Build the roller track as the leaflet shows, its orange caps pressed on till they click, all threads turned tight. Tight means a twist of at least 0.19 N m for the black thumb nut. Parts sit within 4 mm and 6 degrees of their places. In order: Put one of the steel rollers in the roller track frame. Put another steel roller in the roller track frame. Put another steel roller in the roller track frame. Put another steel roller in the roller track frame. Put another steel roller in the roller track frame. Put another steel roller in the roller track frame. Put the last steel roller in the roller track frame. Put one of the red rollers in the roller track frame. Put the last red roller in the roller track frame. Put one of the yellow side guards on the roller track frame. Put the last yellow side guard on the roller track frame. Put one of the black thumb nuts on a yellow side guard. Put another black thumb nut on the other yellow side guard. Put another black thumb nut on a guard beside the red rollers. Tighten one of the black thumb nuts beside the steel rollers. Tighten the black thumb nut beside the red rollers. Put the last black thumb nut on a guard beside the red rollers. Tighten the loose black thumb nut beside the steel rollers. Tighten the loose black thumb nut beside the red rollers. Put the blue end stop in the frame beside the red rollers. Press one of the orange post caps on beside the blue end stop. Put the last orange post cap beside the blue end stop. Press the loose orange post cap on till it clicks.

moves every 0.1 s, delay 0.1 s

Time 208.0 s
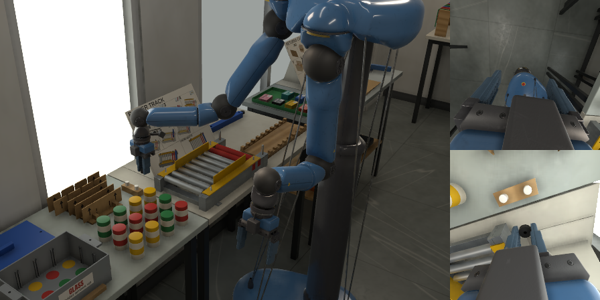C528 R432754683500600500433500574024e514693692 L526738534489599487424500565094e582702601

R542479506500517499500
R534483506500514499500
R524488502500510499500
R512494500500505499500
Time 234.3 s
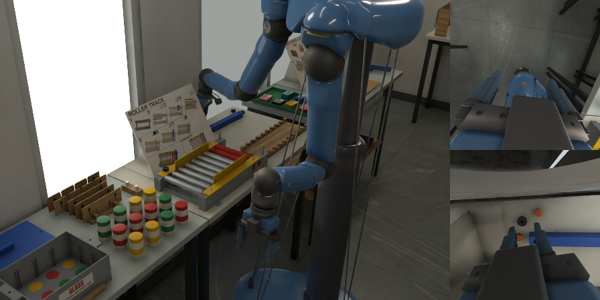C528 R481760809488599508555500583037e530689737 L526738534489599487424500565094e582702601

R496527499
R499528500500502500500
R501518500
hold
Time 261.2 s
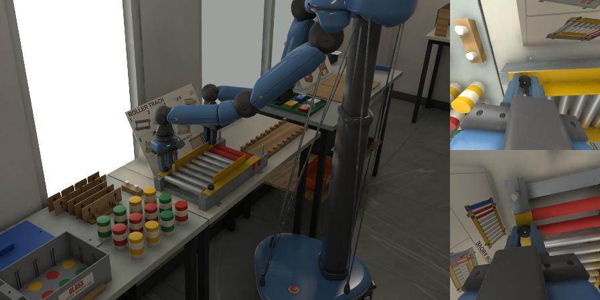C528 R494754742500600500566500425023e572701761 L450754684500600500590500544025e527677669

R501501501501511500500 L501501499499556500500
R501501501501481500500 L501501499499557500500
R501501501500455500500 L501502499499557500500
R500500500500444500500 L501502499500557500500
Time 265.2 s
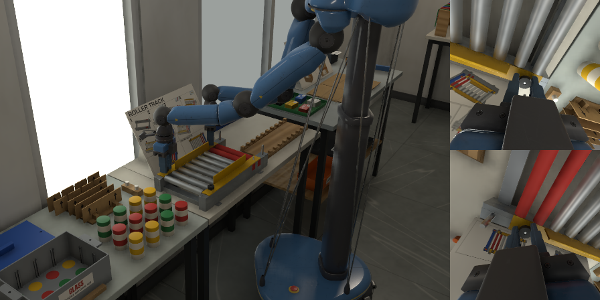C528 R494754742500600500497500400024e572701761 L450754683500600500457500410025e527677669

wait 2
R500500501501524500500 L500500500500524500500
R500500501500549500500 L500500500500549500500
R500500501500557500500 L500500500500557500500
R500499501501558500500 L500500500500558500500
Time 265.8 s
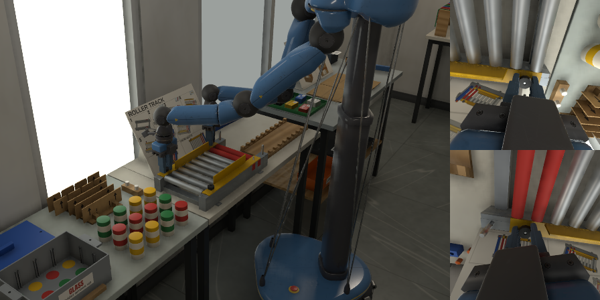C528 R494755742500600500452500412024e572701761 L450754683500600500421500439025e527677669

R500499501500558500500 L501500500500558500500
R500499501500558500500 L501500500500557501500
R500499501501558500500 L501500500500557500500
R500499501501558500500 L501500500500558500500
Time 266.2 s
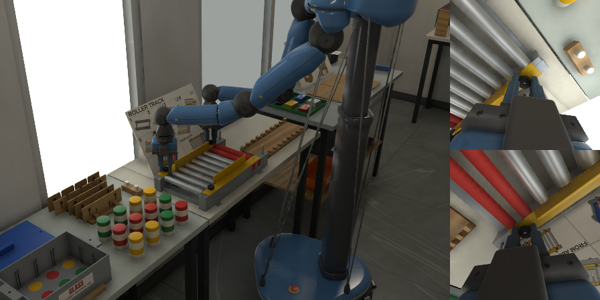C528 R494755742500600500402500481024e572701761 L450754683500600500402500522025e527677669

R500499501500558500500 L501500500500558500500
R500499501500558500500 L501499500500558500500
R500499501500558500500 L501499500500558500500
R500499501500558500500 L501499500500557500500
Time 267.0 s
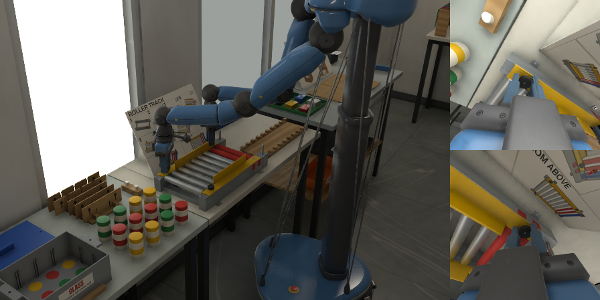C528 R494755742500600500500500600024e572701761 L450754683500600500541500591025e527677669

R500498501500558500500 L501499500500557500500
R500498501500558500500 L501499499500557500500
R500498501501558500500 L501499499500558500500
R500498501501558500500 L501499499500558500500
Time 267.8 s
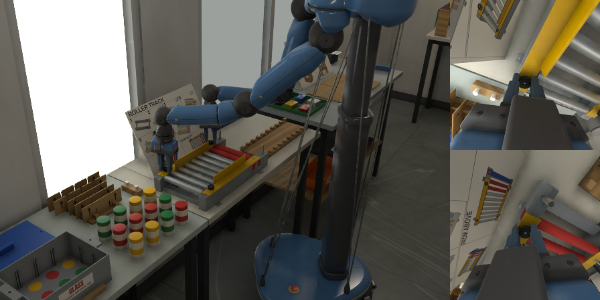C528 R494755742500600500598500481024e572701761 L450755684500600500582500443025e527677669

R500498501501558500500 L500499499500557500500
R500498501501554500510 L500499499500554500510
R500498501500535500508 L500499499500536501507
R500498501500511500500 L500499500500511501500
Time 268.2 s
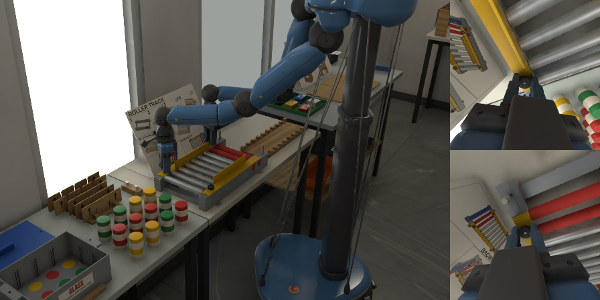C528 R494755742500600500554500416024e572701761 L450755683500600500515500401025e527677669

R500498501501481500500 L500499500500480500500
R500498500500455500500 L500499500500454500500
R500499499500444500500 L500499500500444500500
R500500500500442500500 L500500500500443500500
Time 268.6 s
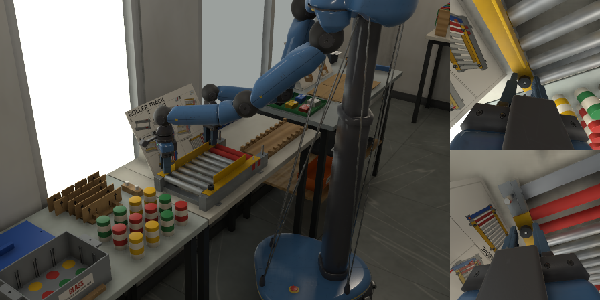C528 R494754743500600500582500443032e572701761 L450754683500600500553500415032e527677669

R500500500500442500500 L500500500500442500500
R501500500500443500500 L500499500500442500500
R501499500500443500500 L500499500500442500500
R500499500500442500500 L501500500500443500500
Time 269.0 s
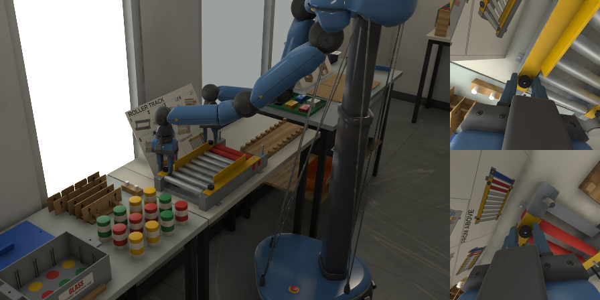C528 R494754742500600501596500527032e572701761 L450754683500600500599500487032e527677669

R500500500500442499500 L501500500500443500500
R500500500500443499500 L500499500500442500500
R500500500500443500500 L500499500500442500500
R500500500500442500500 L500500500500443500500
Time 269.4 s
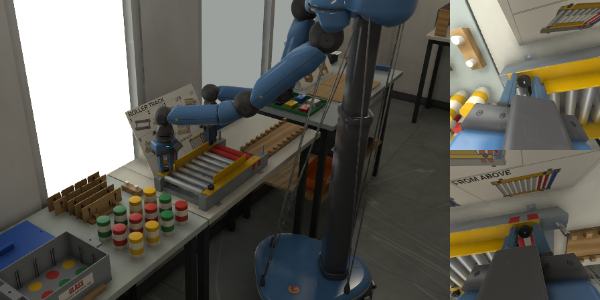C528 R494754742500600501540499592032e572701761 L450754683500600500573500568032e527677669

R501499500500442500500 L500500500500443500500
R500499500500443500500 L500499500500442500500
R500500500500443499500 L500499500500442500500
R500500500500442499500 L500500500500442501500
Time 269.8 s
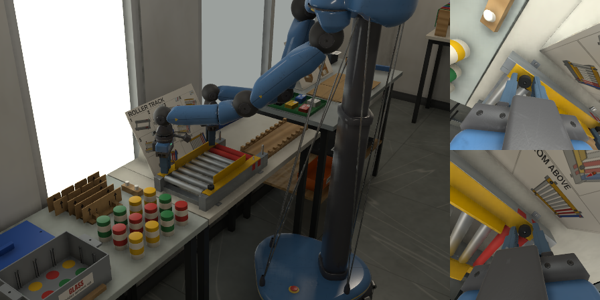C528 R494754742500600501455499589032e572701761 L450754683500600500494500600032e527677669

R500500500500442500500 L500500500500443501500
R500500500500443500500 L501500500501443500500
R501499500500442500500 L501499500501442500500
R501499500500442500500 L500500500500442500500
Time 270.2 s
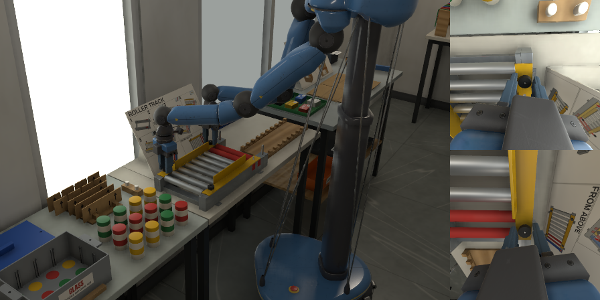C528 R494754743500600501402500522032e572701761 L450754683500600500419500559032e527677669

R500500500500443500500 L500500500500443500500
R500500500500443500500 L500499500500443500500
R500500500500442500500 L500500500500442500500
R500500500500442500500 L500500500500442500500
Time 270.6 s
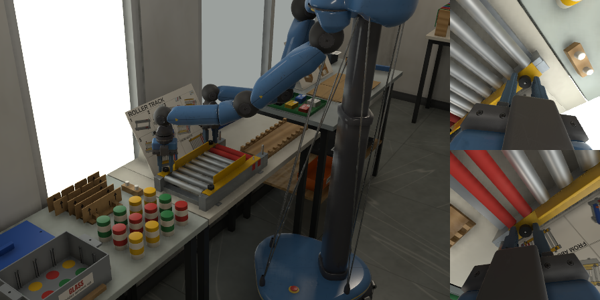C528 R494754742500600501421500439032e572701761 L450754683500600500403500476032e527677669

R500499500500443500500 L501499500500443500500
R500499500500446500481 L500499500500446500481
R501500500500465500500 L500500500500465500500
R501500500500485500500 L500500500500485500500
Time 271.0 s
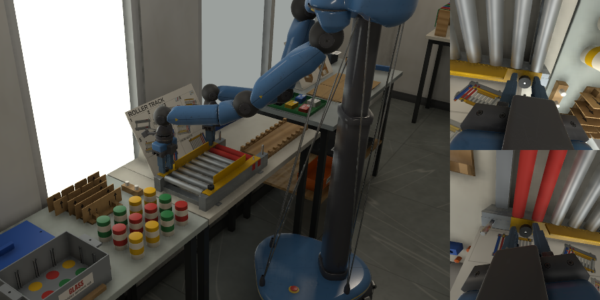C528 R494754742500600501490500400032e572701761 L450754683500600500451500413029e527677669

hold
hold
hold
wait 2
R500500501500525500500 L500500500500524501500
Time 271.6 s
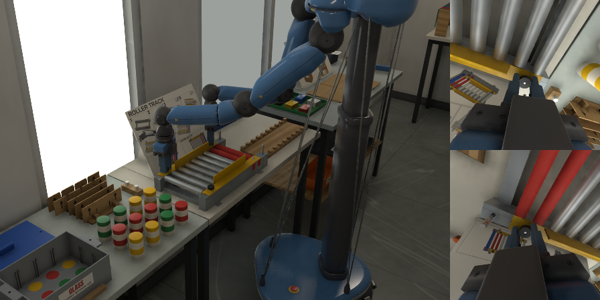C528 R494754742499600500497500400025e572701761 L450754683500600500457500410024e527677669

R500500501500549500500 L500500500500549501500
R500500501500557500500 L500500500500557500500
R500500501500559500500 L500500500499558500500
R500500501500559500500 L501500500499558500500
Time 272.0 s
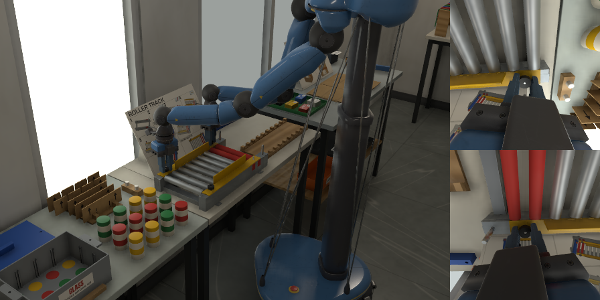C528 R494754742500600500435500424025e572701761 L450754683500600500409500458024e527677669

R500500501500558500500 L501500500500557500500
R500500501500559500500 L501499500500558500500
R500500501500559500500 L501499500500558500500
R500500501500558500500 L501499500500557500500
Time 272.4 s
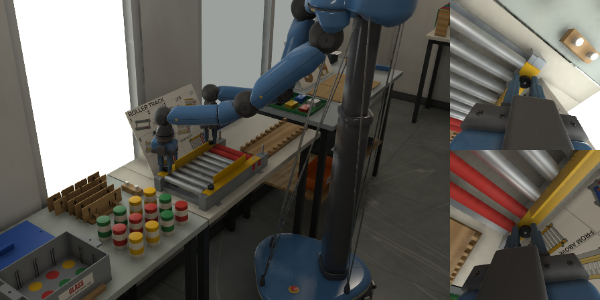C528 R494754742500600500400500503025e572701761 L450754683500600500410500543024e527677669

R500500501500558500500 L501499500500557500500
R500500501500559500500 L501499500500558500500
R500500501500559500500 L501499500500558500500
R501500501500559500500 L501499500500558500500
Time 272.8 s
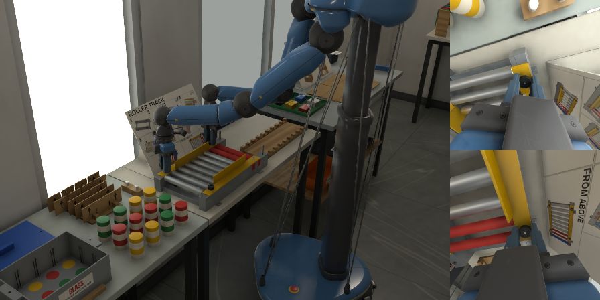C528 R494754742500600500438500579025e572701761 L450754683500600500476500597024e527677669

R501500501501559500500 L501499500499558500500
R501500501501558500500 L501499500499558500500
R501500501501558500500 L501499500500557500500
R501500501501558500500 L501499500500557500500
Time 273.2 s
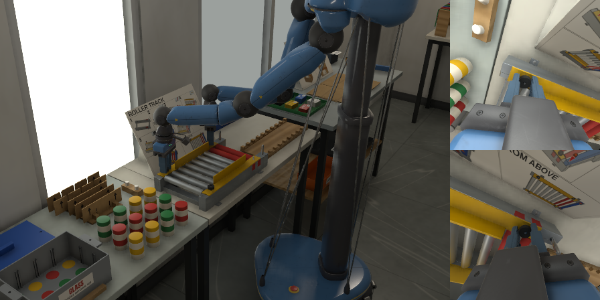C528 R494754742500600500522500598025e572701761 L450754683500600500560500580024e527677669

R501500501501558500500 L501499499499558500500
R501500501501557500500 L501499499499558500500
R501500500501557500500 L501499500500557500500
R501500500501558500500 L501499500500557500500
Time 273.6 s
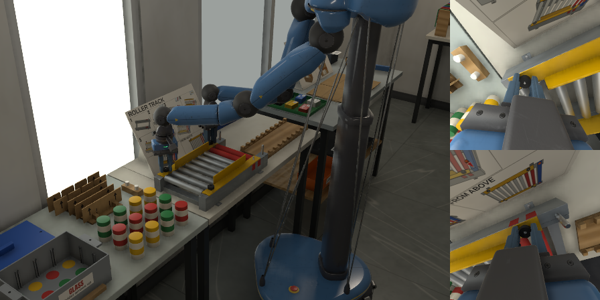C528 R494754742500600500589500545025e572701761 L450755683500600500600500505023e527677669

R500500500500558500500 L501499500500558500500
R500500500500557500500 L501499500500558500500
R500500500500557500500 L501499500500557500500
R500500500500558500500 L501499500500557500500
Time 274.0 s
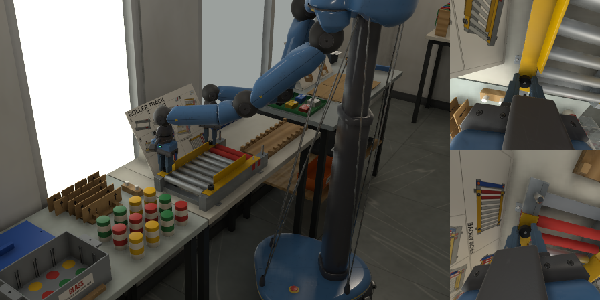C528 R494754742500600500592500460025e572701761 L450755683500600500568500426023e527677669

R500500500500554500510 L501499500500554500510
R500500500500535500507 L501499500500536500509
R500500500500511500500 L501499500500511500500
R500500500500480500500 L501499500500480500500
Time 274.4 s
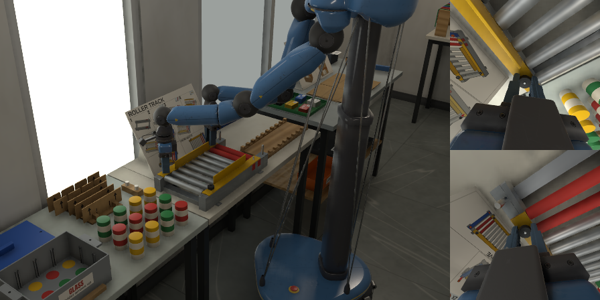C528 R494754742500600500550500413025e572701761 L450755683500600500510500401023e527677669

R500500500500454500500 L501499500500454500500
R500499500500444500500 L500499500500443500500
R501499500500443500500 L500499500500442500500
R500500500500443500500 L500499500500443500500
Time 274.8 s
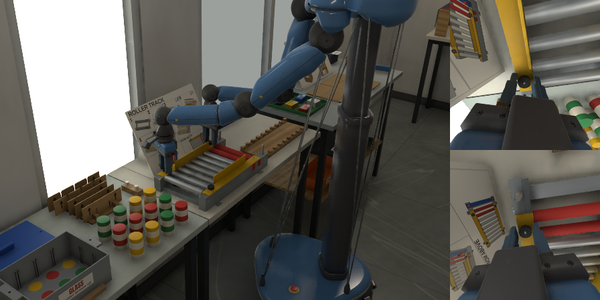C528 R494754742500600500593500463032e572701761 L450754683500600500570500429032e527677669

R500500500500442500500 L500500500500443500500
R500500500500442500500 L500500500500443500500
R501500500500442499500 L500500500500442500500
R501500500500443499500 L500500500500442500500
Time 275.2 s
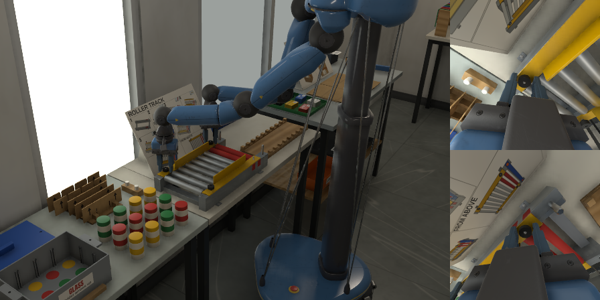C528 R494755742500600500588500548032e572701761 L450754683500600500600500508032e527677669

R500499500500443500500 L500499500500443500500
R500499500500442500500 L500499500500442500500
R500500500500442500500 L501500500500442500500
R500500500500443500500 L501500500500443500500
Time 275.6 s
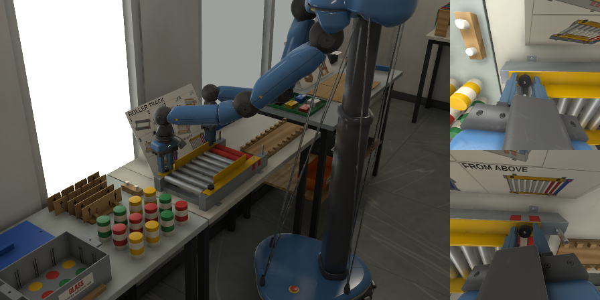C528 R494754742500600500519500598032e572701761 L450754683500600500557500582032e527677669

R500500500500443500500 L500500500500443500500
R500499500500442500500 L500499500501442500500
R500499500500442500500 L500499500501442500500
R501500500500443500500 L500500500500443500500
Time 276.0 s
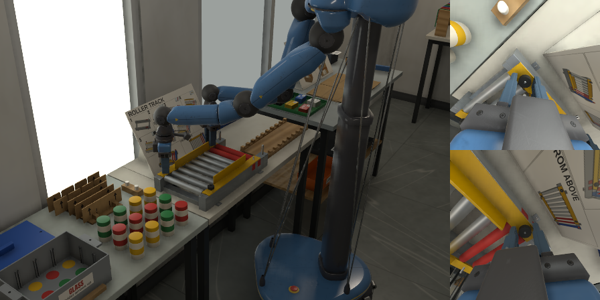C528 R494754742500600500436500577032e572701761 L450754683500600500473500596032e527677669

R501500500500443500500 L500500500500443500500
R500500500500442500500 L501500500500442500500
R500500500500442500500 L501499500500442500500
R500500500500442500500 L500499500500442500500
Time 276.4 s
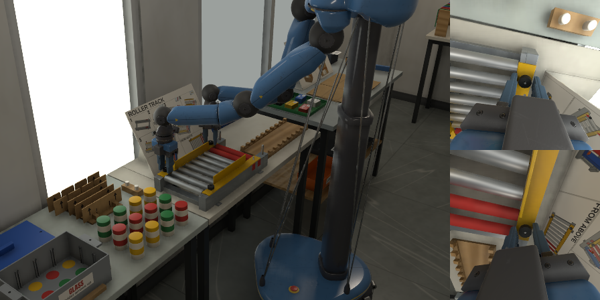C528 R494755742500600500400500500032e572701761 L450754683500600500408500540032e527677669

R500499500500443500500 L500500500500443500500
R500499500500443500500 L500500500500443500500
R500500500500442500500 L500500500500442500500
R500500500500442500500 L500499500500442501500
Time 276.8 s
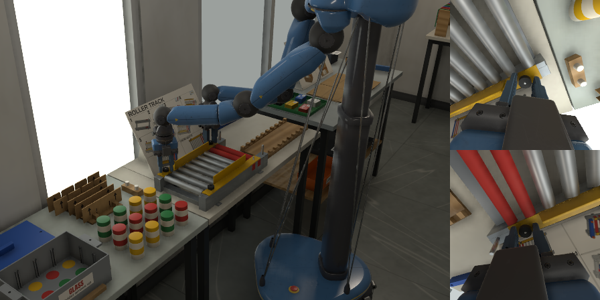C528 R494754742500600500436500423032e572701761 L450754683500600500411500455032e527677669

R500499500500446500481 L500499500500446501481
R501499500500465500500 L501500500500465500500
R501500500500485500500 L500500500500485500500
hold
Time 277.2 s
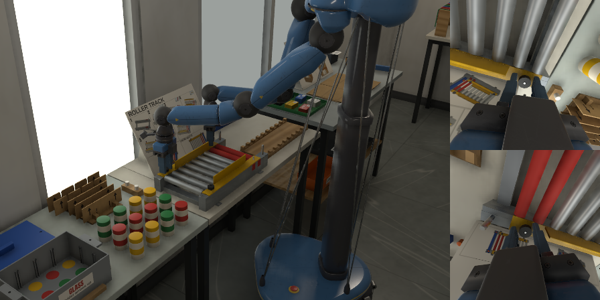C528 R494754742500600500496500400032e572701761 L450754683500600500456500410024e527677669

hold
L500500500500500500500
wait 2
R500500501500524500500 L500500500500525500500
R500500501500549500500 L500500500500549500500
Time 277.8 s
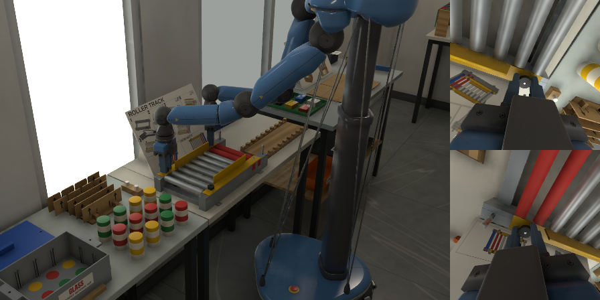C528 R494754742500600500492500400024e572701761 L450754683500600500453500412024e527677669

R500500501500557500500 L500500500500557500500
R500500501500558500500 L500500500500557500500
R500500501501559500500 L500500501500558500500
R500500501501558500500 L500500501500558500500
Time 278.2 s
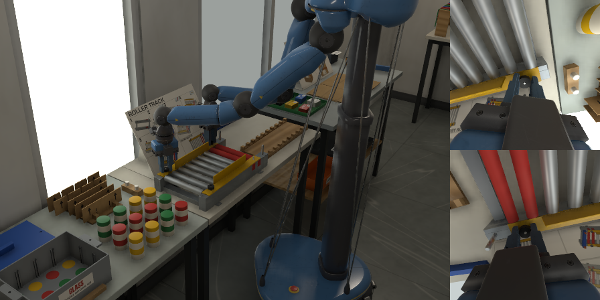C528 R494754742500600500420500441024e572701761 L450754683500600500402500479024e527677669

R500500501500558500500 L501500501500558500500
R500500501500558500500 L501500501500558500500
R500500501500558500500 L501500501499557500500
R500500501500558500500 L501500501499557500500
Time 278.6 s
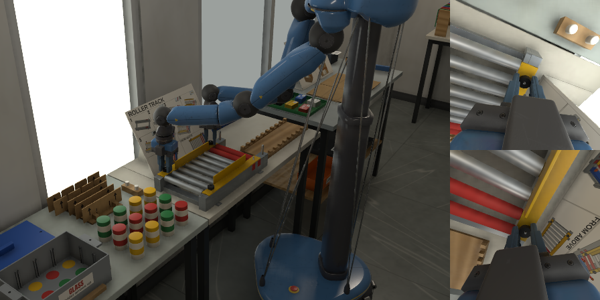C528 R494755742500600500403500525024e572701761 L450754683500600500422500562024e527677669

R500500501500557500500 L502500501500558500500
R500500501501557500500 L502500500500558499500
R501500501501558500500 L501500500500557499500
R501500501500558500500 L501500500500557500500
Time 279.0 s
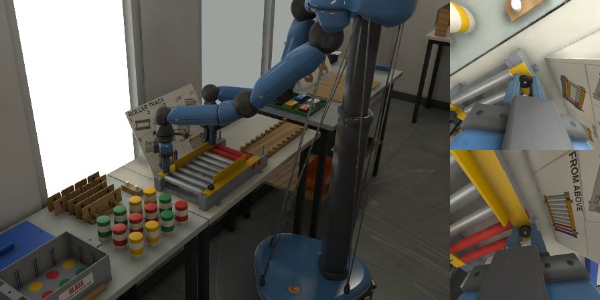C528 R494755742500600500457500590024e572701761 L450754683500600500498500600023e527677669

R501500501500558500500 L501500500499558500500
R501500501500557500500 L501500500499558500500
R501500501501557500500 L501500500499557500500
R501500501501558500500 L501500500499557500500
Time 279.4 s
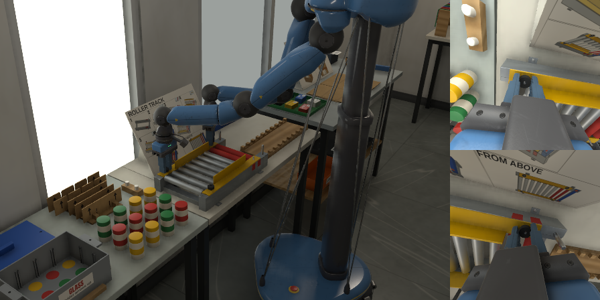C528 R494755742500600500543500590024e572701761 L450754683500600500576500565023e527677669

R501500501500558500500 L501500500499558500500
R501500500500557500500 L501500499499558500500
R501500500500557500500 L501500499499558500500
R500500500500558500500 L501500500499557500500
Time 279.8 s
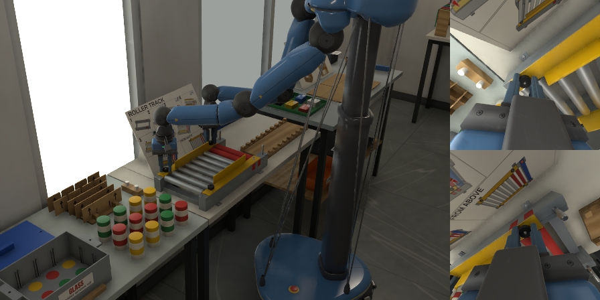C528 R494755742500600500597500525024e572701761 L450755683500600500599500483023e527677669

R500500500500558500500 L501500500500557501500
R500500500500558500500 L501500500500558500500
R500500500501558500500 L501500500500558500500
R500500500501554500510 L501500500500554500510
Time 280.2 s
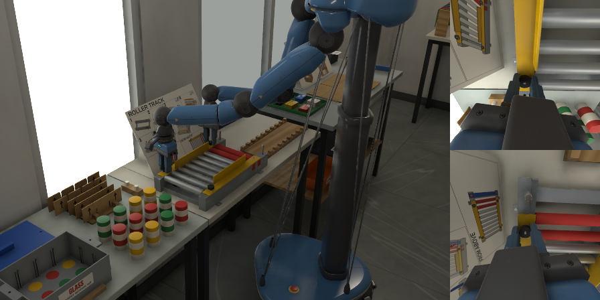C528 R494755742500600500581500441024e572701761 L450755683500600500550500413023e527677669

R500500500500535500508 L501500500500535500509
R500500500500511501500 L501500500500511500500
R500500500500480501500 L500500500500481500500
R500500500500454500500 L499499500500457500500
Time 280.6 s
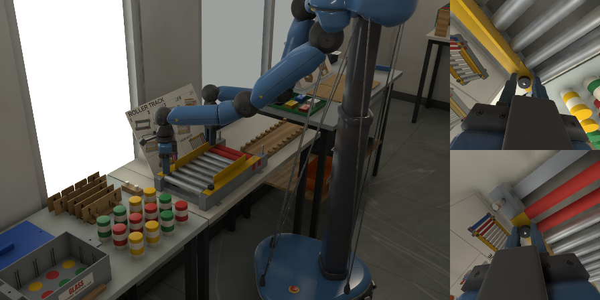C528 R494755742500600500554500416028e572701761 L450755683500600500515500401032e527677669

R500500501500444500500 L499499500500447500500
R500500500500443500500 L500499500500445500500
R500500500500442500500 L500500500500444500500
R501500500500442500500 L500500500500444500500
